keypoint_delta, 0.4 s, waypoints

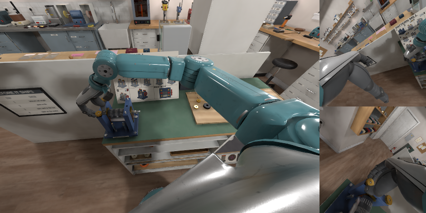R -260 348 278, 0 100 0, -99 0 -13, 22, tips 15 25 124, 24 60 125, 6 63 125. L -375 61 111, 0 100 0, 50 0 -87, 96, tips 15 12 123, 21 -106 124, 4 -106 125. Base. Head -30 48. Camera 1383, 0 74 67, 100 0 0

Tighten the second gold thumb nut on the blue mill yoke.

R500500500482500498520501503t502523493i498490496m499488495 L500500500 B500500500
